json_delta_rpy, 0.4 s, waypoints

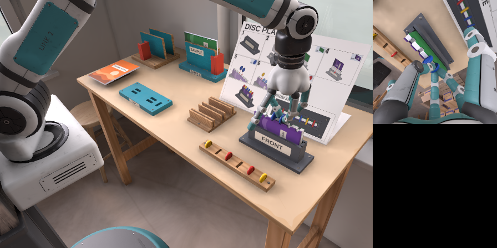R 610 -302 939, 0 -3 -100, 6 -100 3, 7, tips 0 -11 146, 89 -29 145, 7 9 146, -7 9 146, -100 -32 140. Camera 70 -624 1395, 44 65 -61, 78 -62 -10

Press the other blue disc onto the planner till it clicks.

{"arm": {"position": {"x": -31.2, "y": 25.1, "z": 20.0}, "rotation": {"roll": -0.1, "pitch": -0.1, "yaw": 0.0}, "grip": 0.11, "thumb": {"thumb_x": 0.0, "thumb_y": -5.3, "thumb_z": 0.0}, "index": {"index_x": 14.4, "index_y": -4.8, "index_z": -7.8}, "middle": {"middle_x": 2.6, "middle_y": 3.8, "middle_z": -0.2}, "ring": {"ring_x": -2.4, "ring_y": 3.8, "ring_z": -0.2}, "little": {"little_x": -7.9, "little_y": -2.2, "little_z": -6.8}}}
